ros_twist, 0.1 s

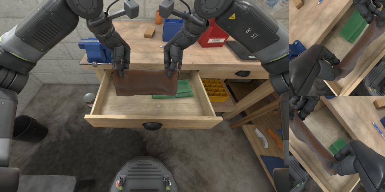R 454 -97 1001, -41 0 -91, 86 34 -38, 0, tips 25 37 124, 22 55 127, 6 47 125, -12 47 121, -28 49 109. L 454 78 1001, -41 0 -91, -86 34 38, 2, tips 13 -34 124, 22 -52 126, 4 -52 126, -12 -47 122, -28 -48 109. Base. Head 0 46. Camera 144 0 1272, 59 0 -81, 0 -100 0

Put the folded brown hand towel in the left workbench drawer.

right_twist: {linear: {x: -0.032, y: 0.097, z: -0.016}, angular: {x: 0.00, y: 0.00, z: 0.00}}
right_gripper: {position: 0.000}
right_thumb: {thumb_x: 0.000, thumb_y: 0.000, thumb_z: 0.000}
right_index: {index_x: 0.000, index_y: 0.000, index_z: 0.000}
right_middle: {middle_x: 0.000, middle_y: 0.000, middle_z: 0.000}
right_ring: {ring_x: 0.000, ring_y: 0.000, ring_z: 0.000}
right_little: {little_x: 0.000, little_y: 0.000, little_z: 0.000}
left_twist: {linear: {x: -0.034, y: 0.091, z: -0.015}, angular: {x: 0.00, y: 0.00, z: 0.00}}
left_gripper: {position: 0.000}
left_thumb: {thumb_x: 0.000, thumb_y: 0.000, thumb_z: 0.000}
left_index: {index_x: 0.000, index_y: 0.000, index_z: 0.000}
left_middle: {middle_x: 0.000, middle_y: 0.000, middle_z: 0.000}
left_ring: {ring_x: 0.000, ring_y: 0.000, ring_z: 0.000}
left_little: {little_x: 0.000, little_y: 0.000, little_z: 0.000}
cmd_vel: {linear: {x: 0.000, y: 0.000}, angular: {z: 0.00}}
head: {pan: 0.00, tilt: 0.00}
